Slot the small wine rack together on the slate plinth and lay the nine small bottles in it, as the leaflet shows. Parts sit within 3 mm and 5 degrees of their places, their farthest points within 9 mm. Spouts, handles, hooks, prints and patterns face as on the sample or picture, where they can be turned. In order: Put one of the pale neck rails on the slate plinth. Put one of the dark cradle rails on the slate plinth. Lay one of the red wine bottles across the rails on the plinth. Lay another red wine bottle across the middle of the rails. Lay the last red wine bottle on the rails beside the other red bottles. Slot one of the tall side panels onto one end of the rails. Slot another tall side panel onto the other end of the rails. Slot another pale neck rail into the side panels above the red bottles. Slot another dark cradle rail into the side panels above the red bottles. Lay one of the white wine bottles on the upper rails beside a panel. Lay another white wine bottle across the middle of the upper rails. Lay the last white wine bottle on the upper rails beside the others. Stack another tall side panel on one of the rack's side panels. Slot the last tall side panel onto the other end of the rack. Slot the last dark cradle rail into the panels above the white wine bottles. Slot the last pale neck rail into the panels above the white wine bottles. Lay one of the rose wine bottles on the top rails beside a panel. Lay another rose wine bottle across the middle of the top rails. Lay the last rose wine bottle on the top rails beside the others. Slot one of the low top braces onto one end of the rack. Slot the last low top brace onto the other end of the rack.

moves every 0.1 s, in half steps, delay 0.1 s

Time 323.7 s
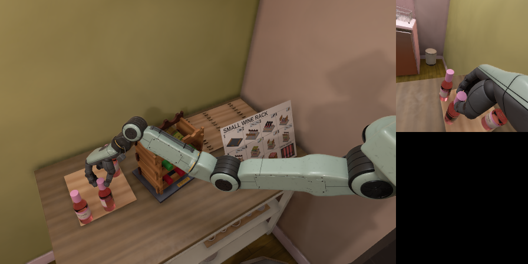C544 R418708394495595470401500515020t520535649i531574650m508575650r486552567e531678386

Rt500501500i500501500m500501500
R500500500t500500499i500501500m500501500
Rt500496500i500505500m500505500r500500501
Rt500492499i500510499m500510499r500498505
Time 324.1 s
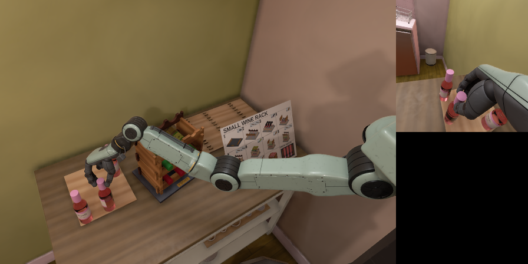C544 R418708394495595470401500515024t520533649i531576650m508577650r486552567e531678386

Rt500492500i500508500m500508500r500496508
Rt500496500m500504500r500497508
Rt500500501r500499507
Rr500500505
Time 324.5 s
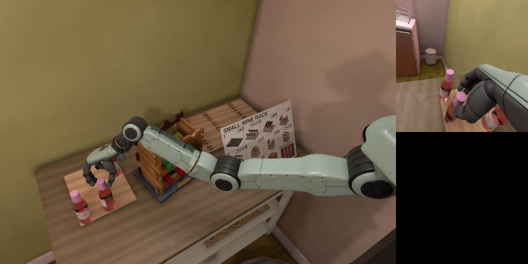C544 R418708394495595470401500515040t520526648i531585650m508585650r486548575e531678386

hold
Rt500501500
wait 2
R501488501t500497500i500502500m500502500
R501478501499506501500t500494500i500506500m500506500
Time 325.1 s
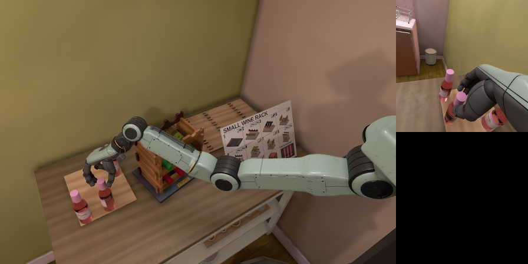C544 R418708394495595470401500515039t520527649i531585650m508585650r486549579e531678386

R503482506497516503500t500491500i500509500m500509500
R507494510497526503500t500492500i500508500m500508500
R508502515496532504500
R508502515494534505500
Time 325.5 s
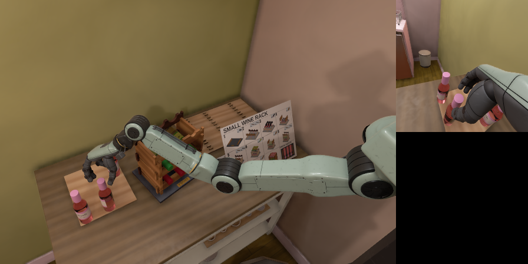C544 R419705396490595469404498527055t520519649i531593650m508594650r486549579e532681385

R511504512497536505500
R512506508497536505500
R512508505497534505500
R512508505497534505500
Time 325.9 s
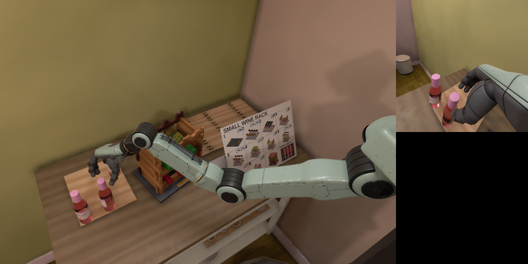C544 R420706399477593470415496552059t519517649i531595650m508595650r486549579e537690381

R513508502495534507500
R514508501495534507500
R514508498495534507500
R513508496495534507500
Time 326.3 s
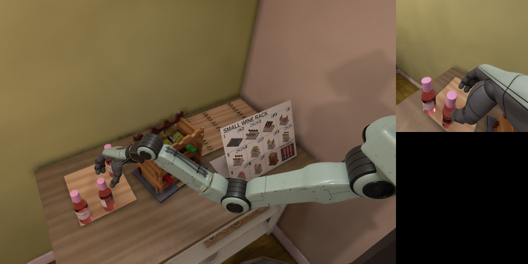C544 R423707400465590475432494573059t519517649i531595650m508595650r486549579e541698376

R512508495495536507500
R513510491495536507500
R513510488495534507500
R515512487495534507500
